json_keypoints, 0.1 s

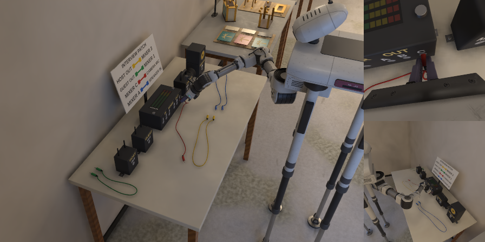R 817 -74 52, 61 0 -80, 0 -100 1, 11. Base. Camera 138 1508 1361, 30 -70 -65, -92 -40 0
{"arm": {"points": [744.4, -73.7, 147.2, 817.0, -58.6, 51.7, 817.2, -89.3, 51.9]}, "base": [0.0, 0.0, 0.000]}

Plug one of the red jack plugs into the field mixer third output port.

{"arm": {"points": [752.2, -74.2, 146.3, 826.0, -64.0, 51.6, 826.0, -85.3, 51.8]}, "base": [-0.1, 0.0, 0.000]}
